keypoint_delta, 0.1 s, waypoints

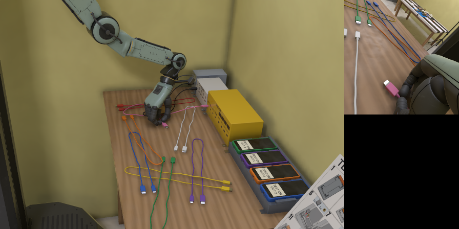R -3 831 1397, 12 99 -3, -71 6 -70, 0, tips 22 44 129, 25 66 131, 8 52 89, -13 48 80. Base. Camera 830, 2 49 87, 100 -5 0

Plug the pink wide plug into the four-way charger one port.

R500500500t500504500i501495499m500500500r500500500 B500500500
